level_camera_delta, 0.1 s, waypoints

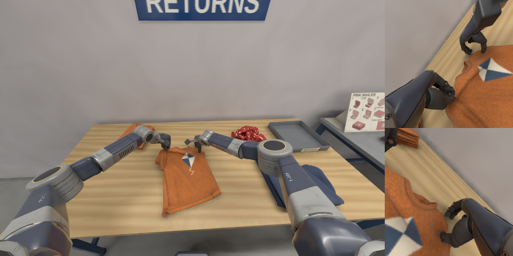R 40 660 566, 0 100 0, -22 0 98, 39, tips 15 20 125, 24 74 125, 6 74 126, -10 40 66, -22 39 60. L -157 603 517, 0 100 0, -43 0 -90, 0, tips 16 -41 125, 25 -50 125, 6 -48 125, -10 -43 56, -22 -42 51. Base. Head 0 40. Camera 1506, 0 65 76, 100 0 0

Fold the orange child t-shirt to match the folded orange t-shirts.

R500501500500500500501t500500500i500500500m500500500r500500500l500501500 L500500500t505459476i493519490m498519487r500500500l501501501 B500500500 E500502
